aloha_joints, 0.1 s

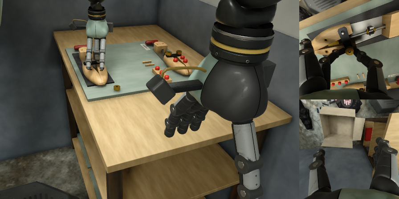R joints 6 120 -20 106 -68 25 14, 376 -571 220, 0 0 -100, 0 100 0, 126, tips 0 -75 145, 23 74 147, 0 74 147, -23 74 147. L joints 105 29 -119 126 -66 -3 70, 407 142 69, 1 2 -100, 39 92 2, 17, tips 0 19 145, 23 -94 136, 0 -15 146, -23 -95 136. Torso joints 746. Base. Camera 181 -767 467, 38 76 -53, 91 -41 6
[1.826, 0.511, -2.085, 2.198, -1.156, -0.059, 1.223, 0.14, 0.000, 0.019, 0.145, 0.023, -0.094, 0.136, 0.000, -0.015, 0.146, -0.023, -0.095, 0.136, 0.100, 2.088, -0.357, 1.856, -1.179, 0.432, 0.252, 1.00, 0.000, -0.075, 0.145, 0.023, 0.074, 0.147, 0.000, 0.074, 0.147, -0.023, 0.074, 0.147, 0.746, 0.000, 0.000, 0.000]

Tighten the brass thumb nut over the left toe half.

[1.859, 0.504, -2.123, 2.213, -1.119, -0.058, 0.722, 0.02, 0.000, 0.007, 0.140, 0.023, -0.089, 0.140, 0.000, 0.004, 0.138, -0.023, -0.087, 0.140, 0.103, 2.089, -0.358, 1.857, -1.179, 0.433, 0.253, 1.00, 0.000, -0.075, 0.145, 0.023, 0.074, 0.147, 0.000, 0.074, 0.147, -0.023, 0.074, 0.147, 0.745, 0.000, 0.000, 0.000]
